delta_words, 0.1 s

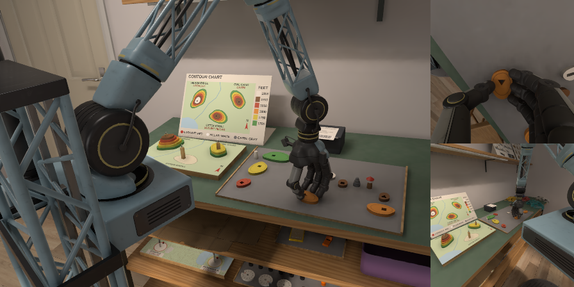R 232 621 949, 0 100 0, 84 0 55, 30, tips 0 -27 176, 30 21 178, 0 27 178, -30 24 178. Base. Camera 661, -4 42 91, 100 9 0

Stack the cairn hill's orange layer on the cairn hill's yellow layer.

R down 1 tipaway 0 close 4t500504500i500495500m500500500r500495500 B500500500
